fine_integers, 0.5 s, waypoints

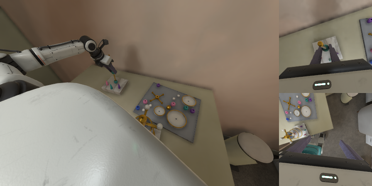R 325 -181 474, 0 0 -100, 0 -100 0, 128. L 402 607 148, 43 12 -90, 27 -96 0, 30. Base. Head 45 49. Camera 125 55 566, 47 46 -75, 70 -71 0
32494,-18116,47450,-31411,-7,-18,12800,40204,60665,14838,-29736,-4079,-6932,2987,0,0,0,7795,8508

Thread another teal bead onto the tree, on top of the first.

32529,-18137,47384,-31412,0,-2,12800,40106,60670,8032,-29713,-4054,-6827,4488,5,0,-5,7791,8506
